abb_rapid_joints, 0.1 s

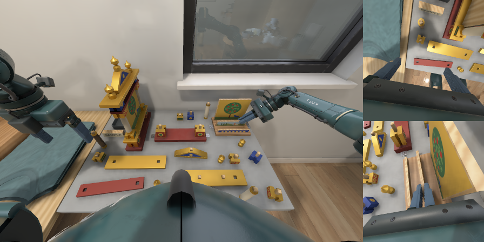R joints 72 50 -84 55 -50 77 -97, 544 -308 50, 0 69 -72, 100 1 0, 7. L joints 120 83 -105 129 -77 99 -133, 319 329 206, 0 0 -100, 0 -100 0, 110. Torso joints 302. Base. Head 0 46. Camera 110 0 491, 70 0 -72, 0 -100 0
T_ROB_R: MoveAbsJ [71.5,50.4,-83.9,55.0,-50.0,77.3,-96.6], vmax, fine, tool0;
T_ROB_R: g_MoveTo 6.6;
T_ROB_L: MoveAbsJ [120.4,82.5,-105.3,129.4,-77.5,99.0,-132.5], vmax, fine, tool0;
T_ROB_L: g_MoveTo 110.0;
Set_torso [302.1];
Set_base [0.0,0.0,0.0];
Set_head [0.0,45.7];

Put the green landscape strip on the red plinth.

T_ROB_R: MoveAbsJ [72.2,50.9,-83.7,55.8,-50.1,77.7,-95.8], vmax, fine, tool0;
T_ROB_R: g_MoveTo 0.2;
Set_base [-0.1,0.0,0.0];
